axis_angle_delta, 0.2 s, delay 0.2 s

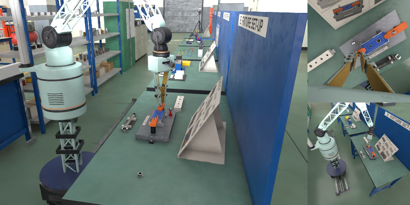R -343 -664 126, 0 0 -100, -61 79 0, 16. Base. Camera -1640 -615 586, 94 -1 -35, -1 -100 0

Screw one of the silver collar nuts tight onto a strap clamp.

position: 0.0 0.0 -0.8; gripper: 0.9
